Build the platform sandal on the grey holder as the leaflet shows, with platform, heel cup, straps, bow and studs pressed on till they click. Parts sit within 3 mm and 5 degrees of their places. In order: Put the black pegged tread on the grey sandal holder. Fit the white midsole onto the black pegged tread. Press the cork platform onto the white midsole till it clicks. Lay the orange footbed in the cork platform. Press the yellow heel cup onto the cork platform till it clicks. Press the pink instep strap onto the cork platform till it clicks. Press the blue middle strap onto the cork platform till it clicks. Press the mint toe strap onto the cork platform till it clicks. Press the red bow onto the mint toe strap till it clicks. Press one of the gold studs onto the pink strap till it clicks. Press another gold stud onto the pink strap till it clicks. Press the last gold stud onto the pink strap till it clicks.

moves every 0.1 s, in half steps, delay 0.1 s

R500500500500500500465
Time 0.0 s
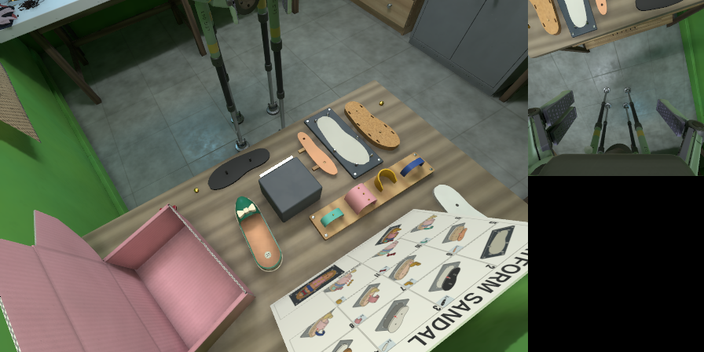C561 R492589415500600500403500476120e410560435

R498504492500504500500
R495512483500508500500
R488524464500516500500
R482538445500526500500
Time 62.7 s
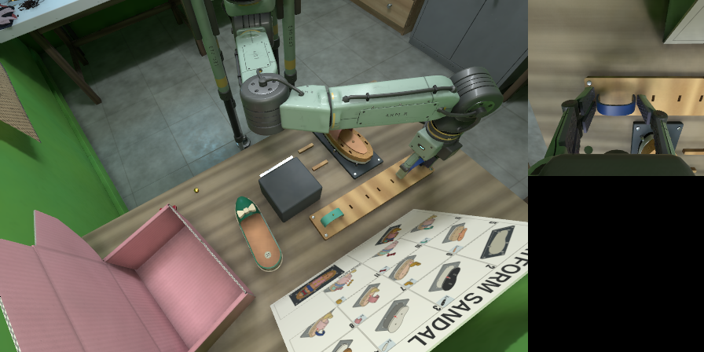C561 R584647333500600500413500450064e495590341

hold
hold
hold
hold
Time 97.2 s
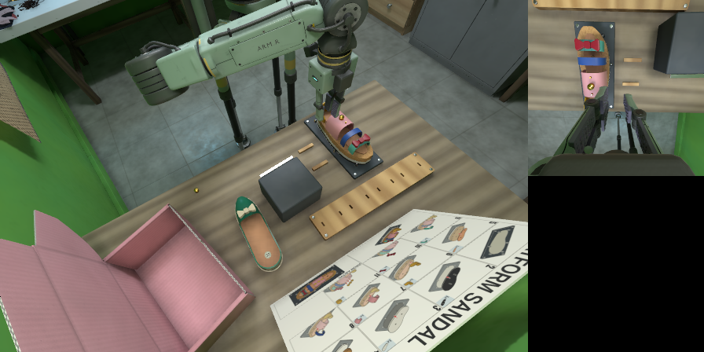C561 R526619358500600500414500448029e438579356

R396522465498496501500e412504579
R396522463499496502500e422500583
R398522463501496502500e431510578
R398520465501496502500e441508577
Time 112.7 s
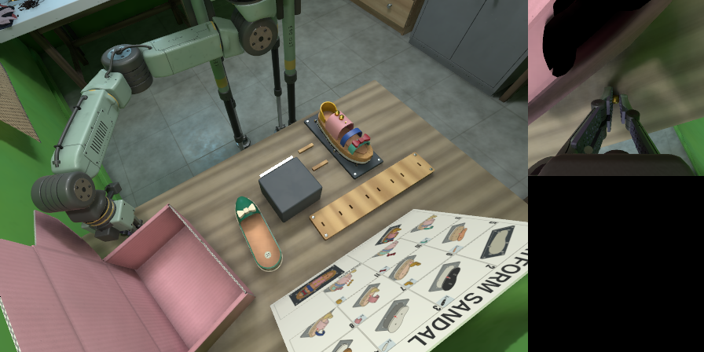C561 R405650294501600496401501486010e405598387

hold
hold
R502488499
R505474505500498500500
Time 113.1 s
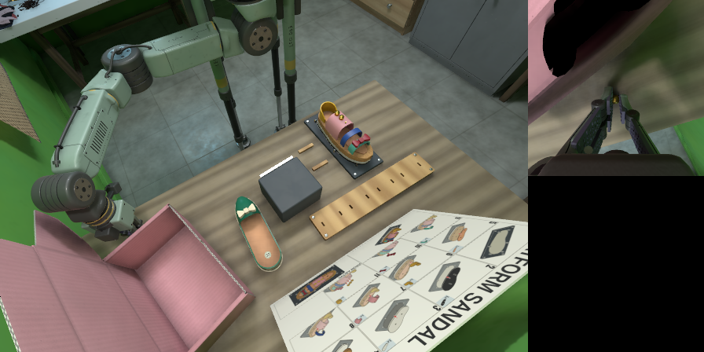C561 R405650294501600496401501486010e405598387

R524460520501486502500e495472518
R548454538501472502500
R567460552500462500500
R578468561500454500500
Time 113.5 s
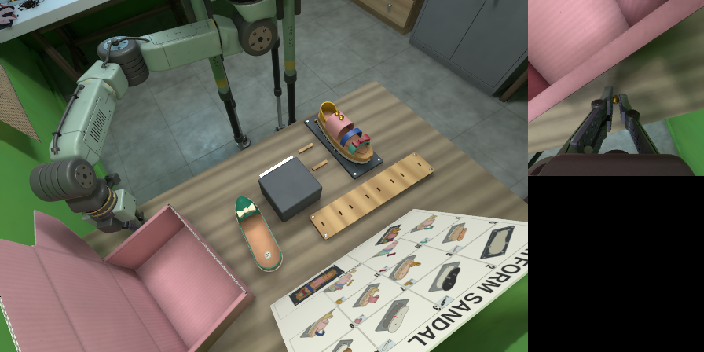C561 R410643298500600496403499476010e404593390

R583472564500452500500e485486542
R587472565500452500500e490482536
R587472563502454501500e493486527
R587474558502456499500e496494516
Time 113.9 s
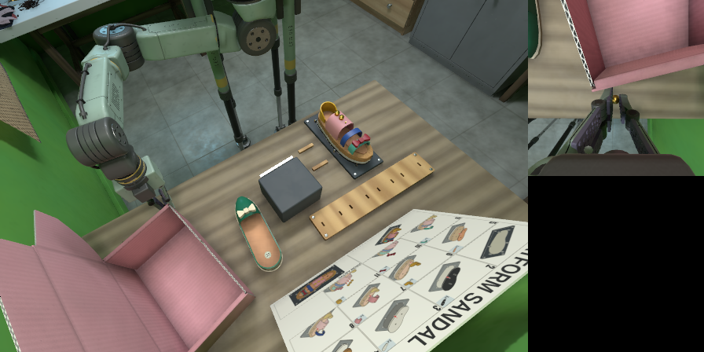C561 R427636312500600495416497445010e400590400

R588476554502460499500e498492509
R592478553502464499500e502486501
R597478549502466499500e505488490
R598478545500470500500e509488481
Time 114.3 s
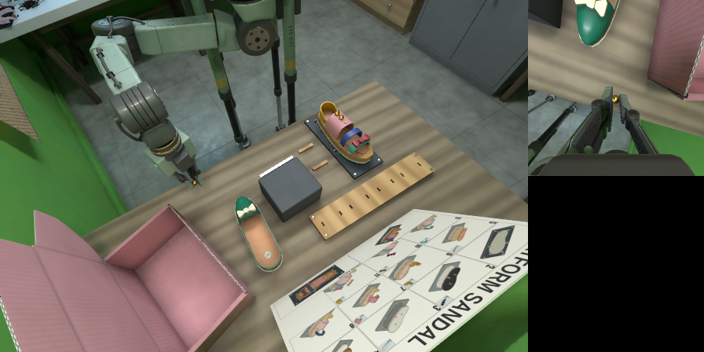C561 R446631324501600495436497423010e400587403

R599482540500476500500e515484471
R603482539502478499500e519478463
R601484534502480499500e524478454
R602484531502484499500e529476448
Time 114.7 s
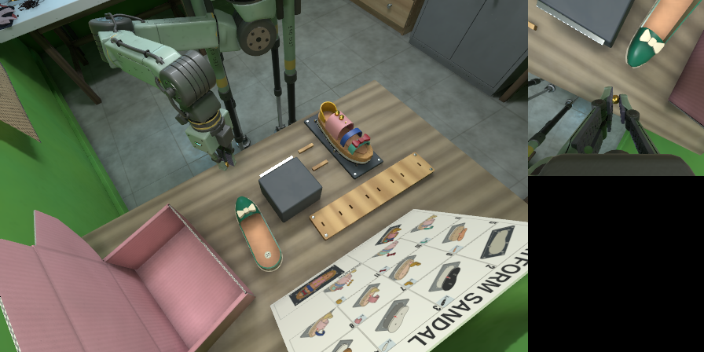C561 R467627333501600496452496412010e403584397

R604484531501490498500e535472446
R602484531499498498500e541468447
R604484535499508498500e547460447
R602484535501518498500e554458447
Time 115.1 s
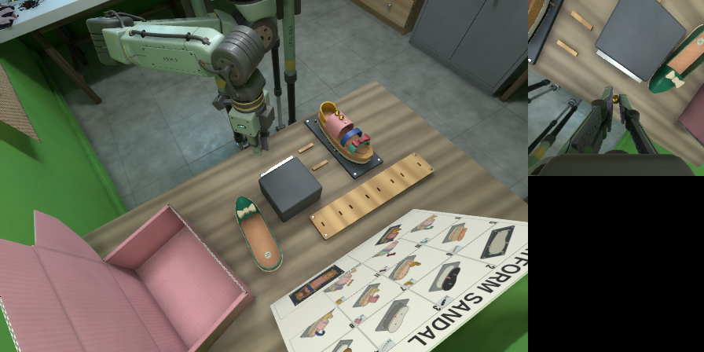C561 R489623340501600496459497409010e411577386

R602482537501532498500e559474435
R602482537501542496500e563492428
R600484538501552496500e570492430
R601484540501558496500e579490434
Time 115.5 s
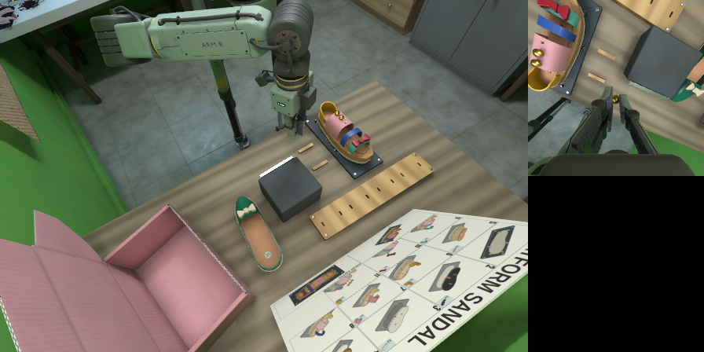C561 R511620348501600496441497419010e423571372

R600488538501560498500e586490436
R598498537501558498500e593506432
R590516531501552496500e587516440
R577532522501542496500e574522452
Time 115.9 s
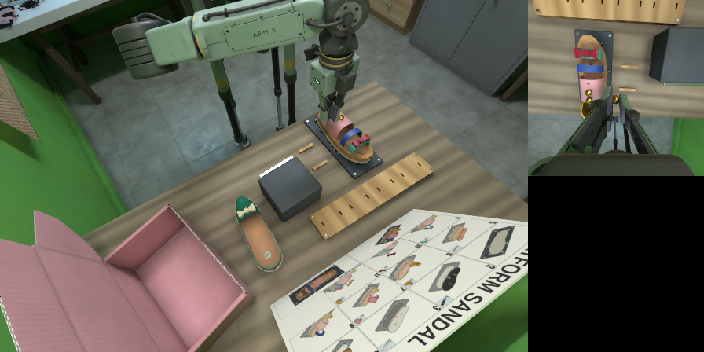C561 R532618356501600496413498451010e442569358

R547536512501526498500e548534463
R520532505499512498500e521534477
R502520501
hold
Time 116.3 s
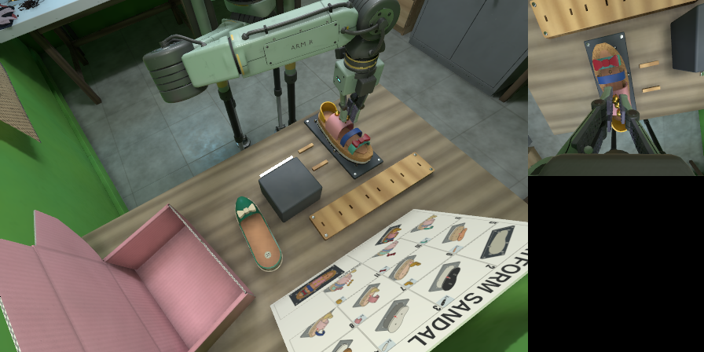C561 R543624360501600496405500470010e453575350

hold
hold
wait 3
R499502498
R499506498
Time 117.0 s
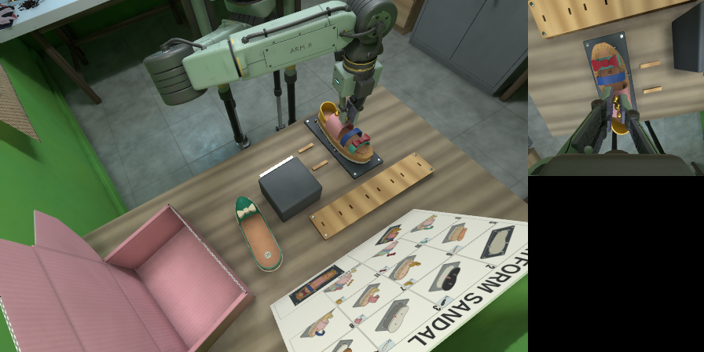C561 R543625360502600496405500470010e453576350

R500510500
R500512500
R500512500
R500514500
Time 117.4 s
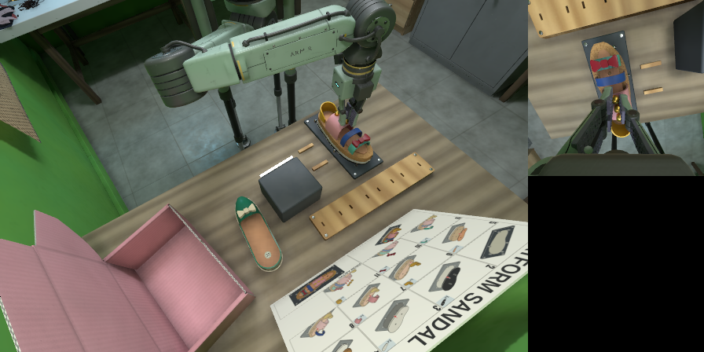C561 R543627360502600496405500470010e453576350

R500518500
R500520500
R500522500
R500520500
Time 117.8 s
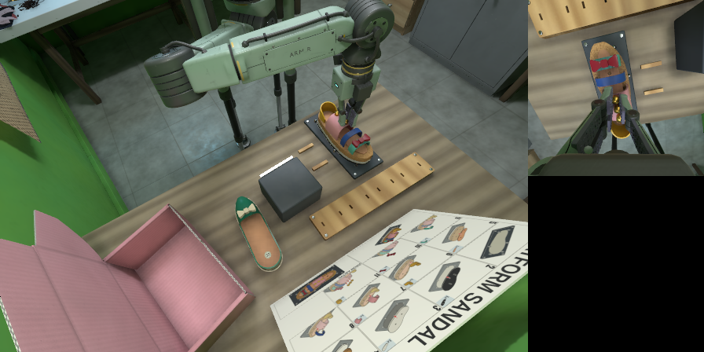C561 R543628360502600495405501470010e453577350

R500512500
R500502500
hold
R500500500
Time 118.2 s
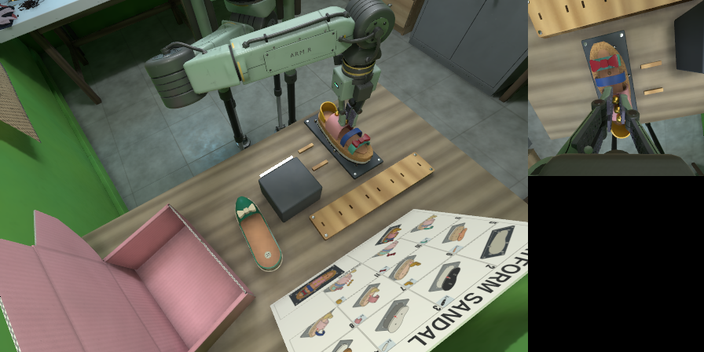C561 R543628360502600496405500470010e453577350

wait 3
R499498502
hold
R500498500500500500510
R500500500500500500508
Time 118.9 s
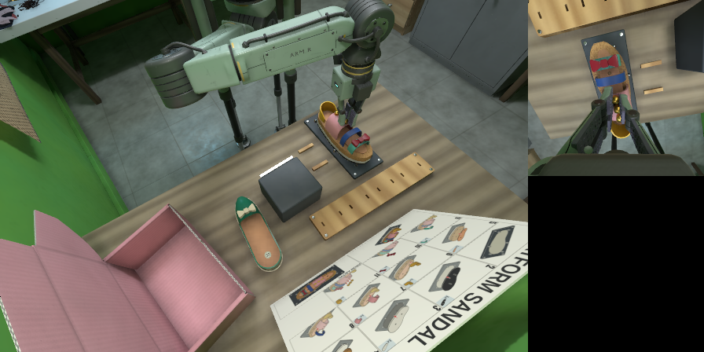C561 R542628360502600496405500470010e453577350

R500500500
hold
hold
hold
R500486500
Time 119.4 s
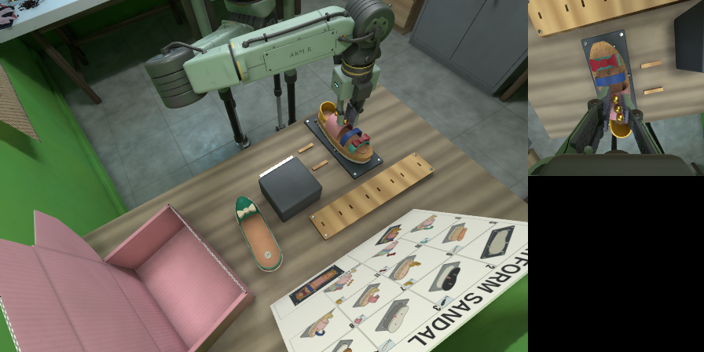C561 R543627360502600496405500470018e453577350

R500468500502500499532
R500442500502500501500e505470509
R500420500502500501500
R501408502505500503500
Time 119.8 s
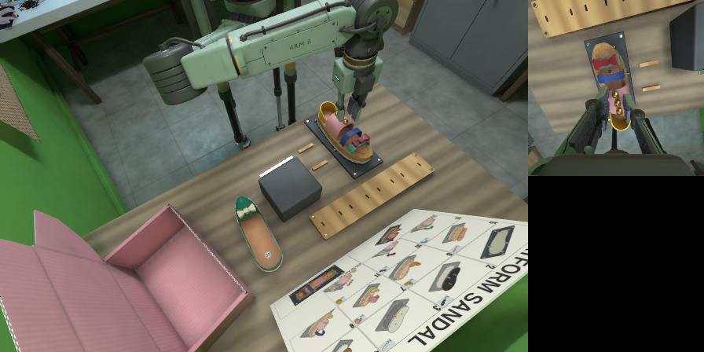C561 R542621360502600497405500470026e453574351

R500410500505500503500
R500432500
R500458500502500501500
R500480500
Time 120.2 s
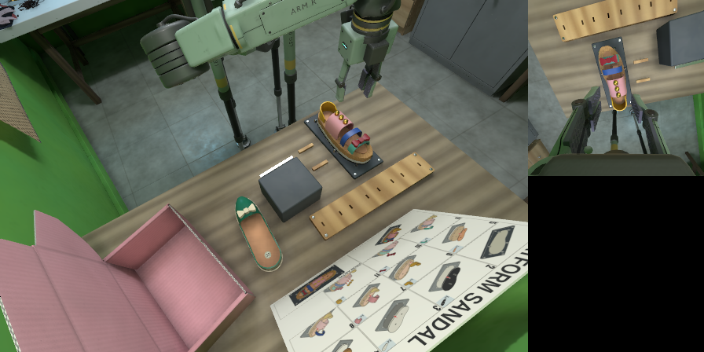C561 R542602360500600499405500470050e456567353

hold
hold
hold
hold
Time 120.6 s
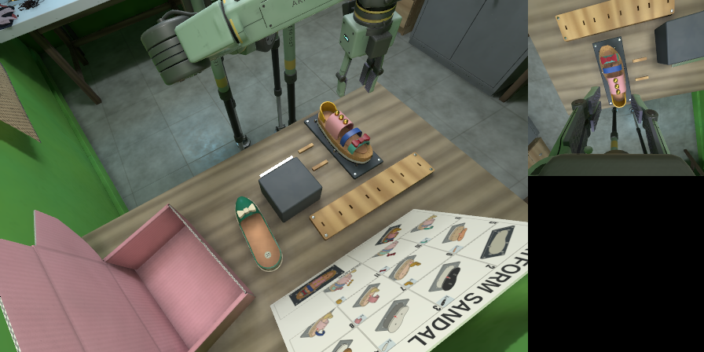C561 R542600360500600500405500470050e457566353

hold
hold
hold
hold
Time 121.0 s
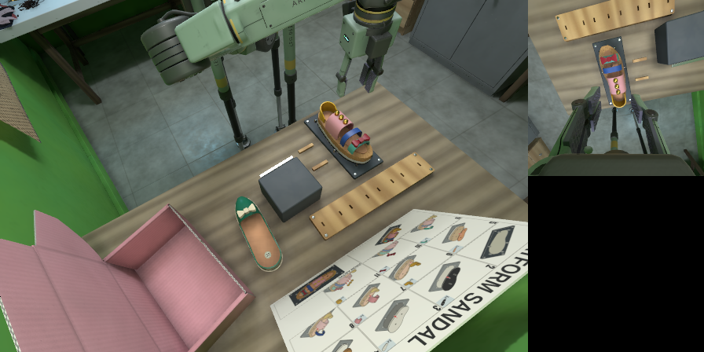C561 R542600360500600500405500470050e457566353

hold
hold
hold
hold
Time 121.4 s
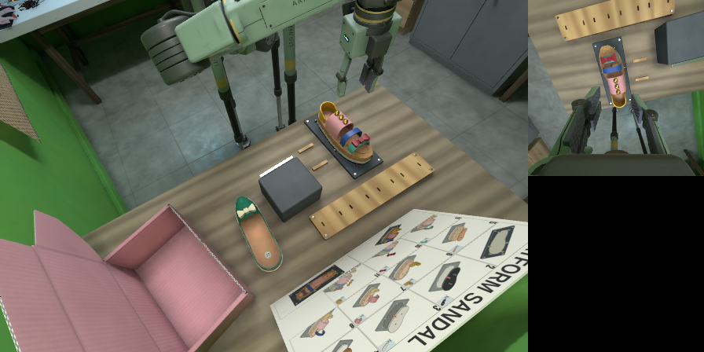C561 R542600360500600500405500470050e457566353

done
